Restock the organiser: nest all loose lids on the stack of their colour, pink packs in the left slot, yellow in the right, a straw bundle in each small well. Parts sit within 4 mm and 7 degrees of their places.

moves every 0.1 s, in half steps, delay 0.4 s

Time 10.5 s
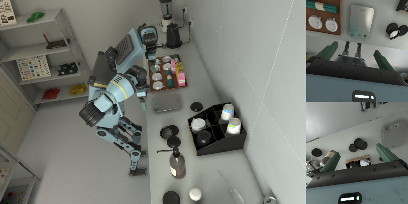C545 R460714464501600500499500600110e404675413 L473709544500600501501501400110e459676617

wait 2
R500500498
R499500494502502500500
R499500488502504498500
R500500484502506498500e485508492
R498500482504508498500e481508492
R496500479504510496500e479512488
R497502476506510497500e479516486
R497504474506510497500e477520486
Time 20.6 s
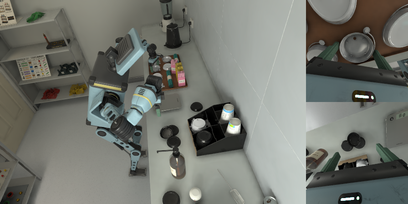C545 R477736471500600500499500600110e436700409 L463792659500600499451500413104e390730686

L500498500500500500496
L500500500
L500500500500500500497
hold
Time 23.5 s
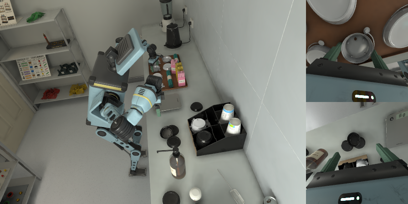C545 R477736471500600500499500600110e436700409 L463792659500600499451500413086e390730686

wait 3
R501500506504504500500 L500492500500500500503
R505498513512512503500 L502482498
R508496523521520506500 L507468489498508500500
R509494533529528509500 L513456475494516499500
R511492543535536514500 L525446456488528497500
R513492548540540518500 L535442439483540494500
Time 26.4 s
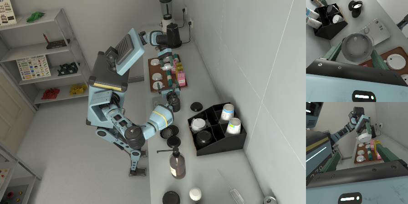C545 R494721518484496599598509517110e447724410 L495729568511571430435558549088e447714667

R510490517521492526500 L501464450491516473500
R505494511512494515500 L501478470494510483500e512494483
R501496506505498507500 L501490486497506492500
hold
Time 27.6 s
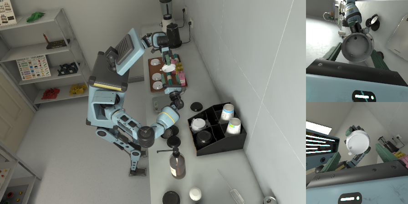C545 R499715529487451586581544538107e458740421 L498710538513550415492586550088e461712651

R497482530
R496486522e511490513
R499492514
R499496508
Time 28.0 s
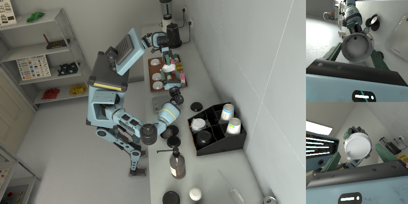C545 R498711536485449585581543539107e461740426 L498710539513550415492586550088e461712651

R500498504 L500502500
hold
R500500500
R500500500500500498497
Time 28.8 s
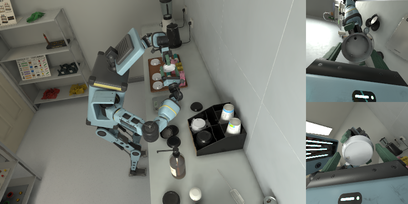C545 R498708541486449585581543539107e464738429 L498710539513550415492586550088e461712651

hold
R502500500500500500497
hold
R500500500500500500497
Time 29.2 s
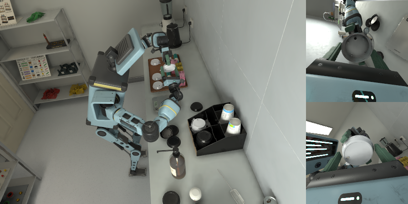C545 R498708541485449585582542539098e464738429 L498710539513550415492586550088e461712651

hold
R498500500 L500500500
hold
R498500500500500500497
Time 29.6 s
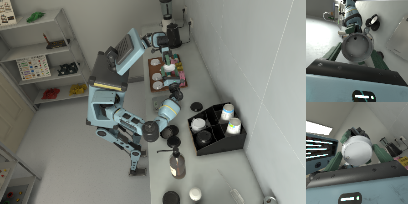C545 R498708541485449585582542539093e464738429 L498710539513550415492586550089e461712651

R500500500500500500496
hold
L502500500500500500496
L500500500500500500509
R498500500500498500496
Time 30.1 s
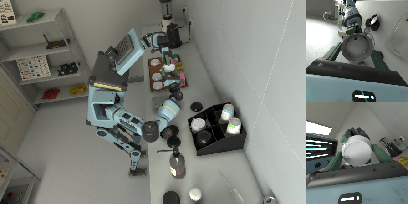C545 R498708541486449585582542539091e464739429 L498710538512550415492586550089e461712651

R498500500500500500509 L500500500500500500497
R500500500500500500497 L502500500500498500509
hold
L500500500500500500500
R500500500500500500496
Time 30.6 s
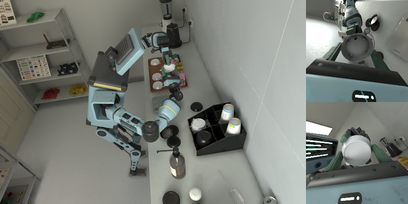C545 R498708541485449585581542539088e464739429 L498710538512550415492586550089e461712651

R500500500500500500490
L500500500500500500509
hold
R500500500500500500504
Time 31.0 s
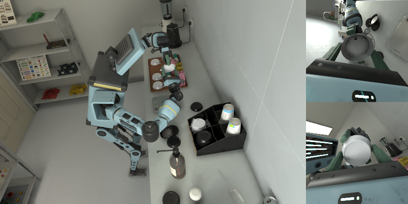C545 R498708541485449585582542539087e464739429 L498710538513550415492586550089e461712651

hold
L500500500500500500521
hold
hold
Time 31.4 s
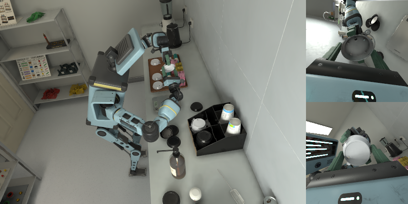C545 R498708541485449585582542539081e464739429 L498710538513550415492586550089e461712651

hold
hold
R500504496 L499496506
R503508488498500500500 L499492514
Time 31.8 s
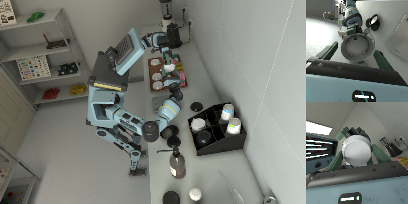C545 R498708541485449585582542539087e464739429 L498710538513550415492586550110e461712651

R508516477490500501500 L497486530500498502500
R514526467482498500500 L495482546502498504500
R523538458470496499500 L499492566505494511500
R529550451456496499500 L507506583506488521500e463504542
R536556443446498500500 L514526598509480531500e457504546
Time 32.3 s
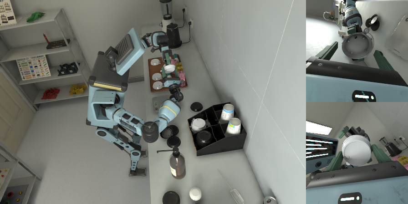C545 R498710539485451586581543539087e464739428 L497709541513550415492586550110e461712652

R536558442441498502500 L515544604514474538500e457502542
R539558440438498501500 L514556610516470542500e458510540
R541560438438500501500 L514558614515468544500e458512538
R541556438438502499500e495434514 L510558614516466542500e458508534
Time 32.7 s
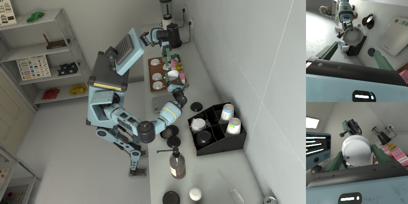C545 R504719529484475595581552528087e460730422 L498708556513555417478583551110e455713659

R539560436438502499500e502438520 L508560615518464540500e456508534
R539554434440504500500e505442527 L502556615518462538500e459506530
R539562432438506499500 L498560616518460538500e457510528
R540556430438506499500 L490558614518458536500e457510526
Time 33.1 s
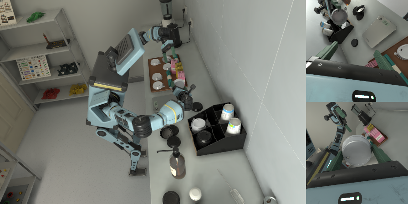C545 R512732516484519597580560501087e457715421 L501720581511568427443564551110e445715668

R540554428438508497500e515478530 L482560613519456534500e453510525
R540554430440508496500e519496526 L476562608519454532500e451512523
R542552428440508496500e523500531 L471560606521454530500
R542552428440510496500e522498535 L471560607521452530500
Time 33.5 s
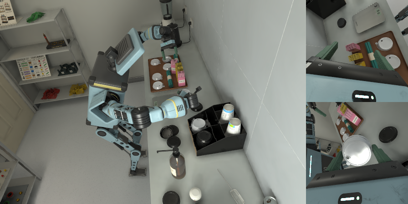C545 R521744500487561578579554471087e458703426 L502733606510580440414537536110e435717675

R542552428440510494500e522502535 L474560608521450528500
R537546434445508492500e519508528 L480562611522448524500
R532536443452508493500e519510526 L488558611522448520500
R525528458464506494500 L492558614522448520500
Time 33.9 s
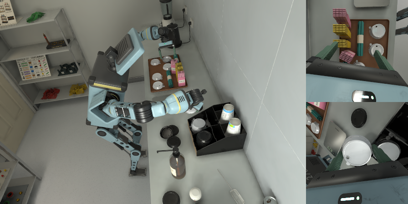C545 R530755484493589544577533445087e461700432 L496746630507589456401511507110e424720681

R515520473476504497500 L494560616522448518500
R507510487488502499500 L496560618523446514500
L494558616523446510500
L495552604521452508500
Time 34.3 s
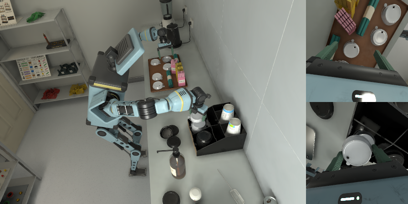C545 R537764470499600508573506432087e466701439 L493759654505596473405496468110e416723684

L496544592519458506500
L499532566514470503500
L500522542510480503500
R500500500 L500510520506490501500
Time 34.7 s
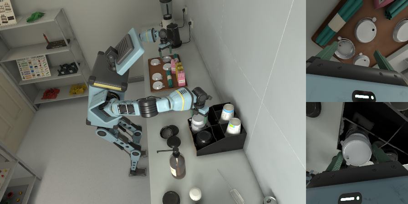C545 R539766467500600500572500430087e467701441 L492772679502599490427495432110e413725684

L501502506
hold
hold
hold
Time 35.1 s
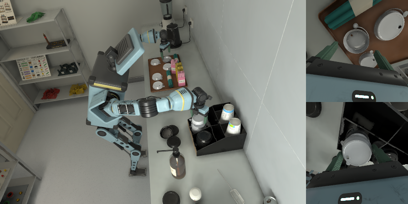C545 R539766468500600500572500431087e467701441 L491779692500600499443499418110e414726684

R500508500
R500516500500502500500
R502528500
R502534502500504500500e507528493
R502538502e505532488
R500536500500502500500e505526492 Le500496500
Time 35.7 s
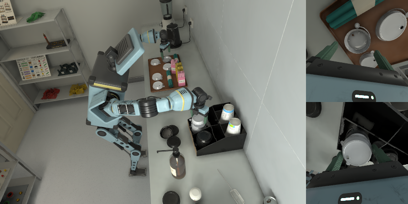C545 R539766468500600500572500431087e467701441 L491779693500600500443500418110e414726684

R500528500
R500516502
R498516500
R500510500500500500514
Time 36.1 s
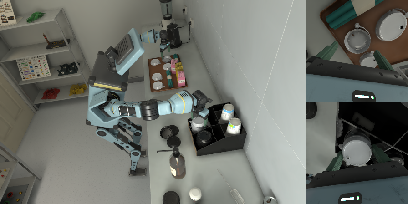C545 R539773468500600500570500429087e468706440 L491779692500600500443500418110e414727684

hold
hold
R500500500
hold
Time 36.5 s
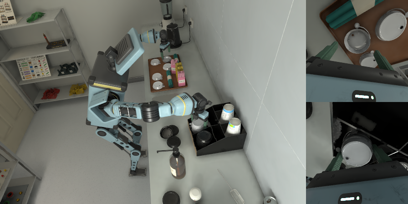C545 R539778468500600500570500429088e469709440 L491779692500600500443500418110e414726684

hold
hold
hold
R500492500 L500508500500500500497
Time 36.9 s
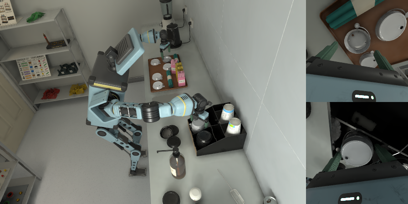C545 R539779468500600500570500429102e469709440 L491779692500600500443500418110e414726684

R498482500 L500516500
R492470501 L500528498500498500500
R482460500500498500500 L500536498500498500497
R464450500500496500500 L498538498
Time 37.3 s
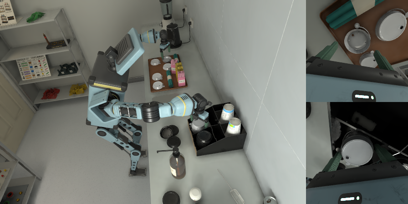C545 R539779468500600500570500429102e469709440 L491779692500600500443500418110e414726684

R443444502500494500503 L500538498
R423444504500490500500 L500532500
R409446504500488502503 L500524500
R403446504500488502500 L500514500
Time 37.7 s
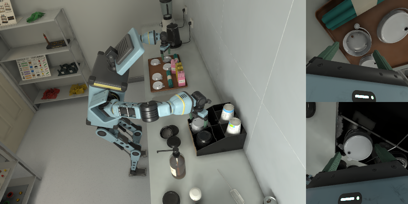C545 R537773468500600500570500429102e467706438 L491784692500600500444500417104e414727684

R403446504500486502500 L500510500500500500497
R401446504500486502500 L500504500500500500496
R403446504500488502503e449502454
R403446504500488502500e452510457 L500500500500500500497
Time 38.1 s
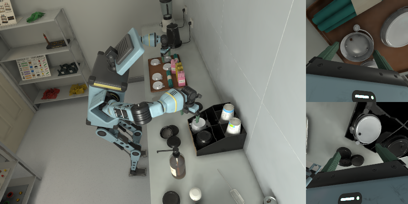C545 R522761469501600500575499434107e457698427 L492791692500600500444500417104e415728684

R405448504500488502500e458512463
R415450505500488502500e463504472 L500498500500500500497
R425460502500490502500
R447470502500492502500
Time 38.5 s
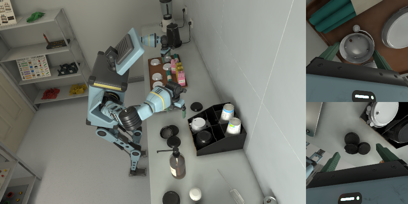C545 R500749470501600500581499442110e444695417 L492792692500600500444500417100e415729684

R468482503
R486490501e498506496
R496498500 L500500500500500500497
L500500500500500500496
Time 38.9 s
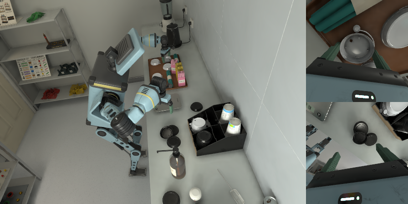C545 R482738471501600499586499449110e436696410 L492792692500600500444500417095e415729684

L500500500500500500509
L500500500500500500497
hold
hold
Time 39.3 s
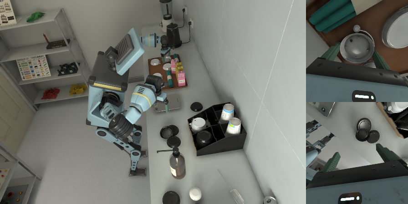C545 R477736471500600499587499450110e434697409 L491792692500600500444500417093e415729684

L500500500500500500496
L500500500500500500509
L500500500500500500497
hold
hold
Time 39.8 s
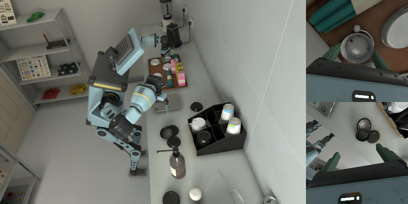C545 R477736471500600499587500450110e434697409 L491792692500600500444500417091e415729684

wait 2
R500500502 L500498500
R503498510506502503500 L500492500
R506498523515504506500 L500482498
R510496539527506511500 L501468488498504500500
R512492558537510516500 L503452472494510497500
R516490574546512521500 L503438450490518495500
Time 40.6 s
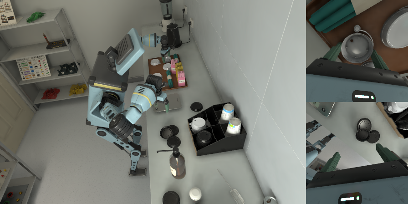C545 R477736471500600500587500450110e435697409 L491792692500600500444500417087e415729684

R519488584554514526500e525518509 L503430430487524493500
R521484587555514528500e527518511 L505426412483530490500
R521482587555512530500 L506426402479534488500
R521480585555512530500 L507426396479536486500
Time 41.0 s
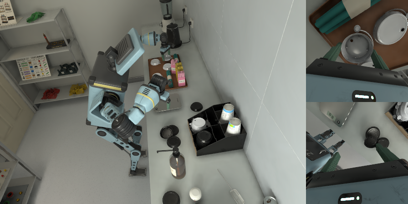C545 R480735481491597522583520447110e437698410 L492784688501600497439499420087e414728684

R521480583555512532500 L507430394479538486500
R521478583555510532500 L512432391480538484500
R523478583555510534500 L518434391480538480500
R524476581555508534500e541550527 L526438390480540476500e531484493
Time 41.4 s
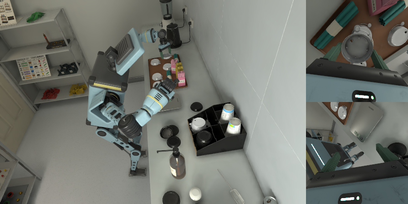C545 R484731500476576560570557456110e444703413 L493767668507598483422495437087e412726685

R524476579553506534500 L530440391479540474500e533482489
R524474577553504536500 L530440391481538474500
R524476575553502536500 L524442390483536472500
R526476573553500536500 L518444387483536470500
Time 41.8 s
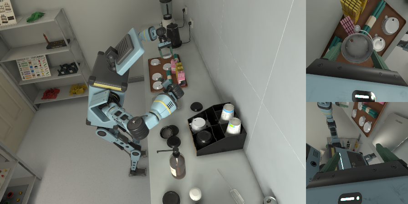C545 R489726518467539586549585481110e452713416 L495753645513593466407500463087e415724684

R525474571553500536500 L510444384483534468500
R524478561547498531500 L506446386483530468500e532484485
R521482550539498526500 L502444386485530468500
R514486536530498519500 L500444385485528466500
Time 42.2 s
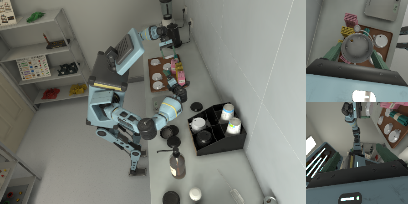C545 R495721535464493593525595516110e462726425 L501740620520584450402517490087e424720681

R508492523519500512500 L496444383486528464500
R503496510510500505500 L492444385488526463500e541484474
L488446388488524463500
L484450400487520466500
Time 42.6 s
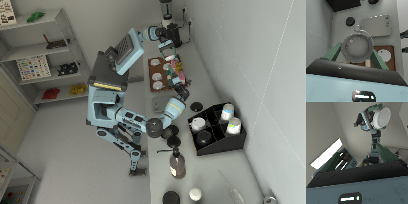C545 R500716547468456584504588547110e469744439 L502728595524572435409540510087e432718677

L487458416489516471500
R500500500 L490468441492512479500
L492482463495508487500
L496492483499504494500
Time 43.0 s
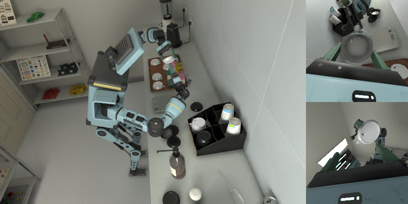C545 R501716549470450581501585553110e470748444 L499716570529558424426564521087e441715671

hold
hold
hold
hold
